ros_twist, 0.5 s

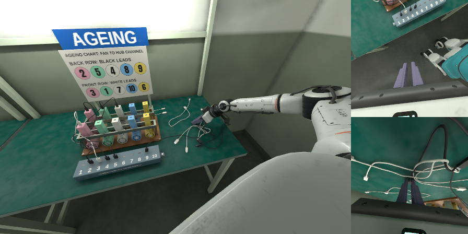R 553 -442 17, 56 22 -80, -37 93 0, 11. L 329 292 340, 0 0 -100, -56 -83 0, 14. Base. Head -31 42. Camera 141 -43 566, 63 -39 -67, -52 -85 0

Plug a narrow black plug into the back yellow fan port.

right_twist: {linear: {x: 0.035, y: 0.022, z: 0.091}, angular: {x: -0.03, y: 0.06, z: 0.12}}
right_gripper: {position: 0.000}
left_twist: {linear: {x: 0.000, y: 0.000, z: 0.000}, angular: {x: 0.00, y: 0.00, z: 0.00}}
left_gripper: {position: 0.014}
cmd_vel: {linear: {x: 0.000, y: 0.000}, angular: {z: 0.000}}
head: {pan: 0.00, tilt: 0.00}
